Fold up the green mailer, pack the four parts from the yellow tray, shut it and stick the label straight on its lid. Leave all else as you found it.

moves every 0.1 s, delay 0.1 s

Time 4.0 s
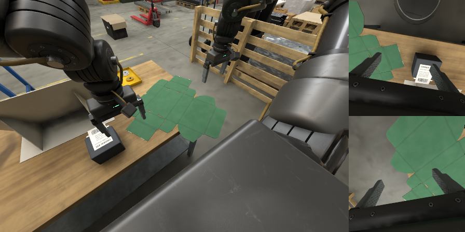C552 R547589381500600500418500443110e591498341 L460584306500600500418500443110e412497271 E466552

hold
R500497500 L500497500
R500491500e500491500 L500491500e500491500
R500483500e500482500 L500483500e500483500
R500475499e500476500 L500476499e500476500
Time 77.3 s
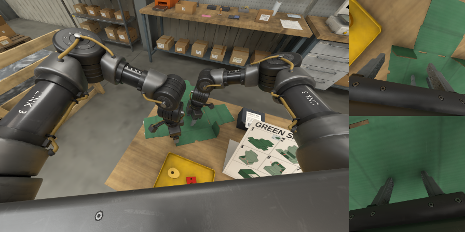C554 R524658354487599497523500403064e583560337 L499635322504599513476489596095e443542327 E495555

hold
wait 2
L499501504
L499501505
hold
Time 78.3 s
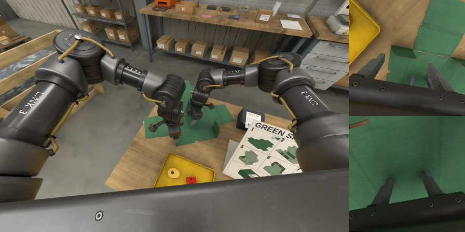C554 R524658354487599497523500403064e583560337 L499636322504599512476489596095e442543327 E495555

L500542501
L500538503
L500521506
L499502509
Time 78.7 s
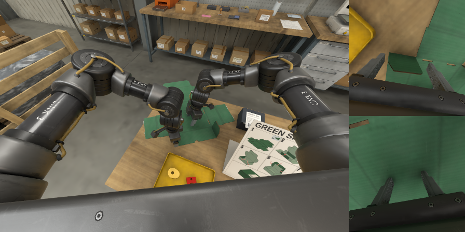C554 R524658354487599497523500403064e583560337 L499651322504599511477490597095e443554327 E495555

L498487512
L497481513500500500497
Re500509499 L496477517e494477501
L495477523
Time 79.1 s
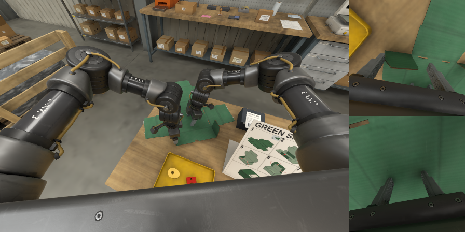C554 R524658354487599497523500403064e583560337 L498646326505599511477490597096e442552327 E495555

L494480529501500500496
L493484533501500500494
L491491537
L491497538
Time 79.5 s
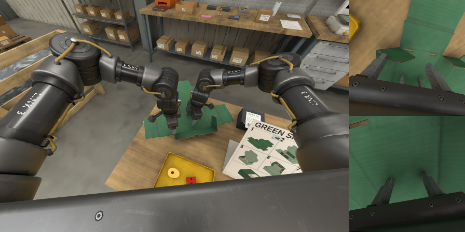C554 R524658354487599497523500403064e583561337 L496638336505599511477490597087e438544327 E495555

L491503538
L492509536
L493513530
L495513522500500501497
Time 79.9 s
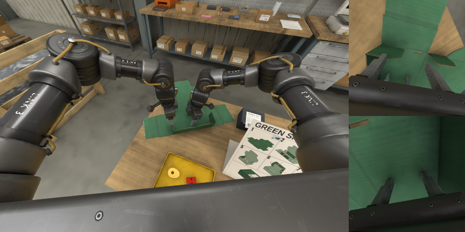C554 R524658354487599497523500403064e583560337 L493639349505599511477490597087e436544327 E495555

L497510513
L499507505501500500500
L499505505
hold
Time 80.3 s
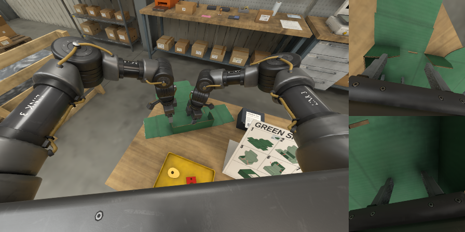C554 R524658355487599497523500403064e583561337 L492641352505599510477491597084e437546328 E495555

hold
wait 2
L499483507e501483499
L498465512502500501503
L495469528502500501500
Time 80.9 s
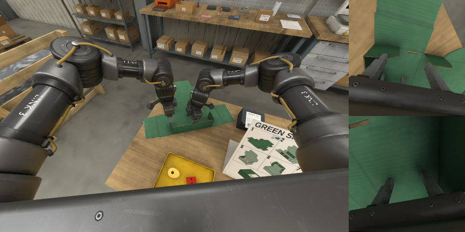C554 R524658354487599497523500403064e583560337 L492639353505599510477491597084e437545327 E495555

L491491544502500501506
L488505556503499501500
L488508555
L492506537502500500500
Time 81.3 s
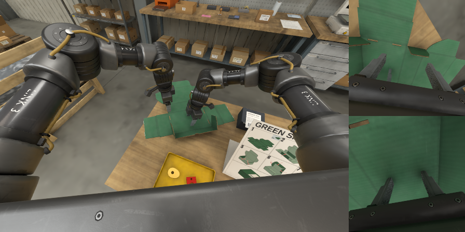C554 R524658354487599497523500403064e583560337 L489631367504599513477488597090e439540327 E495555

hold
L500502504
hold
hold
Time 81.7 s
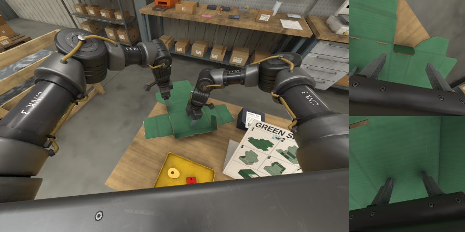C554 R524658354487599497523500403064e583560337 L487632376504599515477486596090e442542327 E495555

L500516502
L500531502
L500540502e507524500
L500539502
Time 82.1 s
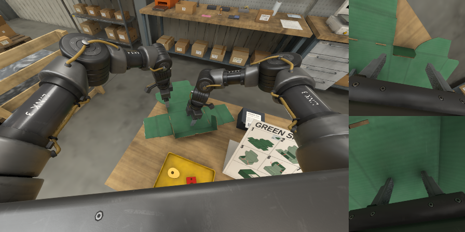C554 R524658354487599497523500403064e583560337 L487638376503599515477486596090e443546327 E495555

L500538502
L501536501
L501520498
L501502494
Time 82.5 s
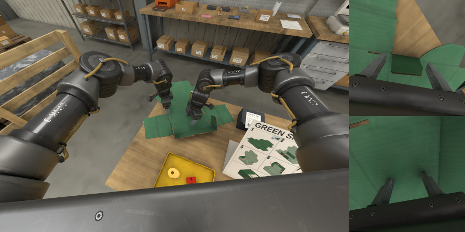C554 R524658354487599497523500403064e583561337 L487653376504599515477486596090e446557326 E495555

L502487492501500500500
L503481490502500501494
L504477486503500501500
L505478481504500501474
